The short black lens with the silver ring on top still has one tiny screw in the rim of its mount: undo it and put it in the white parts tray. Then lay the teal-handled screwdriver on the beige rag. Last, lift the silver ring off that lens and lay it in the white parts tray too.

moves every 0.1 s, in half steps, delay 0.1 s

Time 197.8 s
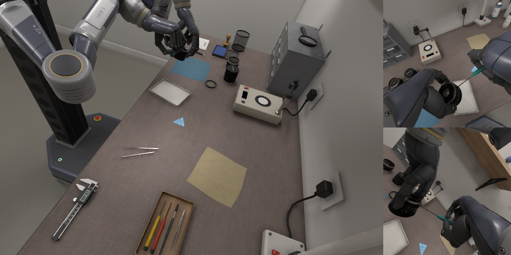C548 R505591411541588476591458501000t518536607i520554608m507546563r490543556l478542551e447576347 L508599436467591474408476531055t515486624i523417625m505416625r490457555l478458551e483595518

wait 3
R498500501
hold
hold
R496498501
hold
hold
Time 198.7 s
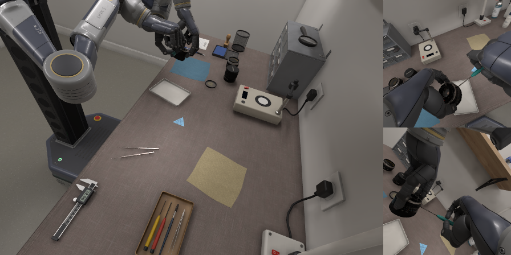C548 R505591411541588476591458501000t518536607i520554608m507546563r490543556l478542551e447576348 L508599436467591474408476531055t515486624i523417625m505416625r490457555l478458551e483595518

hold
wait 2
R497498499
R497498497
R498498494
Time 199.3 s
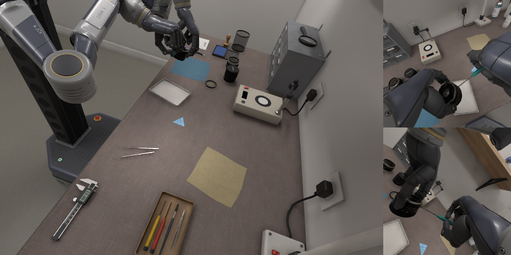C548 R505591411541588476591458501000t518536607i520554608m507546563r490543556l478542551e447576348 L508599436467591474408476531055t515486624i523417625m505416625r490457555l478458551e483595518

R498496494
hold
R496498500
hold
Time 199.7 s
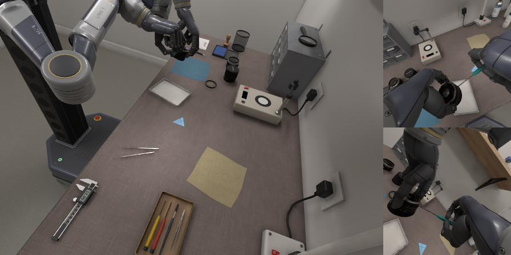C548 R504591410541588476591458501000t518536607i520554608m507546563r490543556l478542551e446576347 L508599436467591474408476531055t515486624i523417625m505416625r490457555l478458551e483595518

hold
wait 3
R493494477
R486492454503500501500
R479510442509502507500e446516451
